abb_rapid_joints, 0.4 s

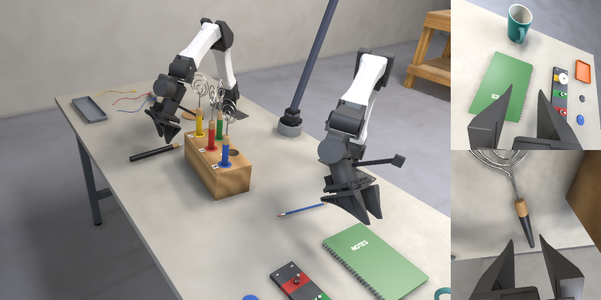R joints 17 22 95 36 104 21, 484 -194 57, 49 -10 -87, 13 99 -4, 50. L joints -15 6 109 39 123 -117, 410 527 149, 20 62 -76, 98 -12 16, 50. Camera 1074 694 676, -60 -60 -53, -73 69 5
T_ROB_R: MoveAbsJ [17.3,21.9,95.1,36.4,103.7,21.0], vmax, fine, tool0;
T_ROB_R: g_MoveTo 49.9;
T_ROB_L: MoveAbsJ [-15.4,6.3,109.0,39.3,123.1,-116.7], vmax, fine, tool0;
T_ROB_L: g_MoveTo 49.8;

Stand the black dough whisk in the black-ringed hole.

T_ROB_R: MoveAbsJ [17.3,22.9,98.7,31.4,103.9,21.0], vmax, fine, tool0;
T_ROB_R: g_MoveTo 43.4;
